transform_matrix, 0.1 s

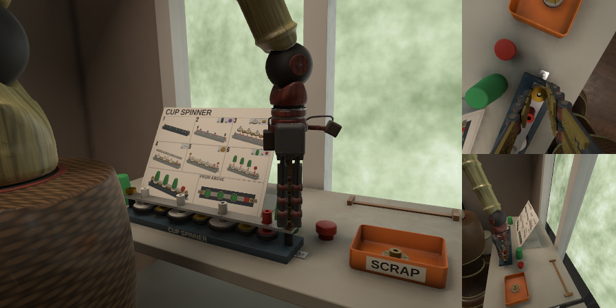R 308 -383 85, 0 0 -100, -97 -24 0, 27. Camera -302 -488 338, 92 33 -21, 33 -94 -4
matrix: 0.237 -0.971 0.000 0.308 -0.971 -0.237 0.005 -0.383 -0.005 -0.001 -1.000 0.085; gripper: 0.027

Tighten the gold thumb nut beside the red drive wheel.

matrix: 0.238 -0.971 -0.001 0.309 -0.971 -0.238 0.004 -0.384 -0.004 0.000 -1.000 0.085; gripper: 0.017
